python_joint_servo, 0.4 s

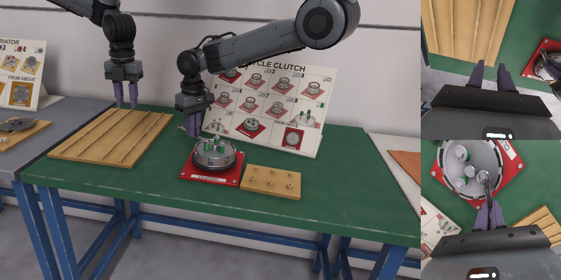R joints 0 11 -62 83 -18 -73 25, 198 16 99, 0 0 -100, -82 58 0, 10. L joints 7 51 -65 115 -53 -57 -54, 181 212 177, 0 0 -100, 8 -100 0, 32. Torso joints 756. Base. Camera -579 -187 488, 87 17 -46, 20 -98 3
right.servo_j([-0.001, 0.196, -1.081, 1.456, -0.314, -1.270, 0.434])
right.gripper.move(0.010)
left.servo_j([0.126, 0.889, -1.132, 2.000, -0.930, -0.994, -0.949])
left.gripper.move(0.032)
torso.move(0.756)
base.move(0.000, 0.000, 0.000)

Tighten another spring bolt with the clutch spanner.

right.servo_j([0.013, 0.171, -1.090, 1.431, -0.310, -1.274, 0.430])
right.gripper.move(0.000)
